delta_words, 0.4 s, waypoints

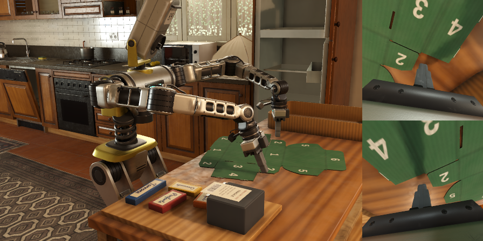R 272 519 1269, 35 93 -12, 49 -8 87, 0. L 415 521 1679, 0 100 0, 12 0 99, 0. Base. Camera 1405, -1 26 97, 100 3 0

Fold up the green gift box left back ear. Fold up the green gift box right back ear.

R right 4 down 12 away 12 tipaway 0 L left 4 down 11 near 11 tipaway 0 B500500500
